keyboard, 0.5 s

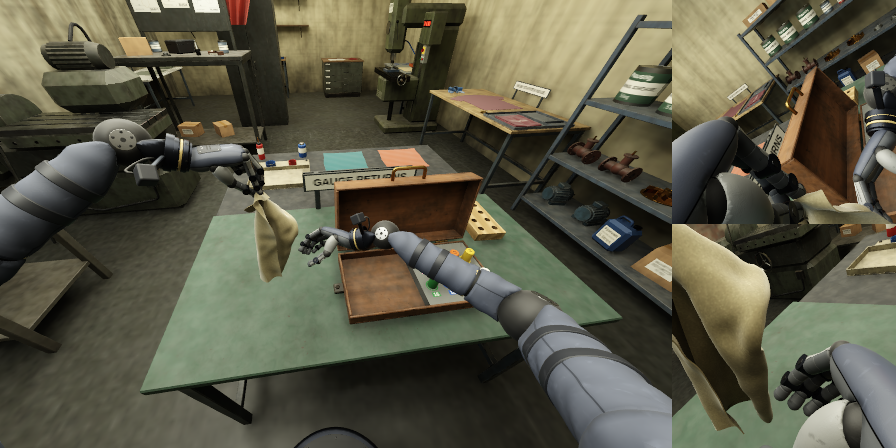R -79 486 409, -75 52 -41, -48 -1 87, 40, tips 15 20 125, 21 74 125, 4 74 125, -13 75 122, -27 77 109. L -179 279 428, 37 91 19, -80 42 -43, 0, tips 14 -36 125, 23 -49 125, 6 -50 125, -10 -43 56, -22 -42 51. Base. Head 0 42. Camera 682, 0 67 74, 100 0 0

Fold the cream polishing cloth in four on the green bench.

R> a4 r1 k2 e1 j2 x1 L> d1 w1 e2
